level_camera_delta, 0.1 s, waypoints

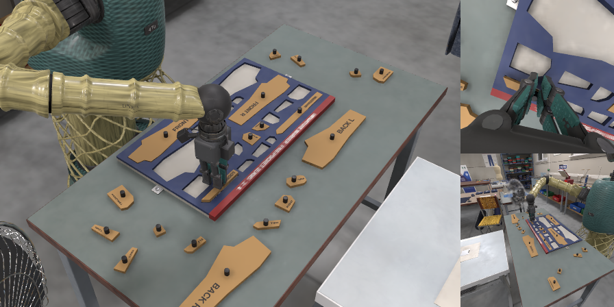R -45 961 882, 0 100 0, 50 0 87, 11. Base. Camera 996, 0 71 71, 100 1 0

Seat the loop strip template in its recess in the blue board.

R500507500500500500489 B500500499
